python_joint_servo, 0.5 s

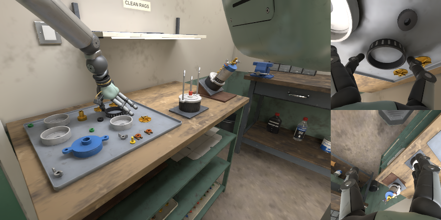R joints 140 36 -123 120 -70 34 79, 450 -183 362, 0 0 -100, 0 100 0, 126, tips 0 -75 145, 23 74 147, 0 74 147, -23 74 147. L joints 87 65 -121 88 -38 -2 7, 562 443 26, 30 -9 -95, 28 96 -1, 101, tips 0 60 145, 23 -103 129, 0 -58 146, -23 -102 129. Torso joints 831. Base. Camera -153 219 343, 92 -2 -40, -2 -100 2
right.servo_j([2.450, 0.627, -2.145, 2.100, -1.218, 0.588, 1.374])
right.gripper.move(0.126)
right.move_thumb(0.000, -0.075, 0.145)
right.move_index(0.023, 0.074, 0.147)
right.move_middle(0.000, 0.074, 0.147)
right.move_ring(-0.023, 0.074, 0.147)
left.servo_j([1.510, 1.137, -2.108, 1.540, -0.655, -0.043, 0.114])
left.gripper.move(0.101)
left.move_thumb(0.000, 0.060, 0.145)
left.move_index(0.023, -0.103, 0.129)
left.move_middle(0.000, -0.058, 0.146)
left.move_ring(-0.023, -0.102, 0.129)
torso.move(0.831)
base.move(0.000, 0.000, 0.000)

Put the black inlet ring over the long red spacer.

left.servo_j([1.505, 1.131, -2.106, 1.534, -0.650, -0.043, 0.115])
left.move_thumb(0.000, 0.059, 0.145)
left.move_index(0.023, -0.103, 0.128)
left.move_ring(-0.023, -0.103, 0.129)
